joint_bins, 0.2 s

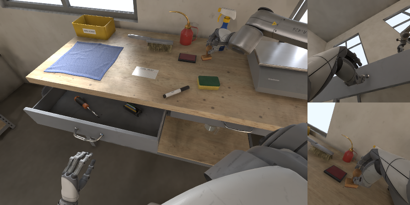R joints -14 90 11 102 -139 40 -109, 576 -630 271, 46 -7 -89, 72 -55 42, 23, tips 15 30 134, 25 69 135, 6 68 135, -11 64 131. L joints 11 40 -61 85 -141 -60 -172, 445 60 53, 62 -77 -14, -24 -2 -97, 32, tips 15 -26 134, 25 -75 135, 6 -75 135, -11 -75 131. Torso joints 722. Camera 120 -42 670, 56 -33 -76, -51 -86 0

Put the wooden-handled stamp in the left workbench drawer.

122 126 133 148 126 124 128 20 128 128 128 128 128 128 128 128 128 128 128 128 128 128 128 127 128 127 128 80 128 128 128 128 128 128 128 128 128 128 128 128 129
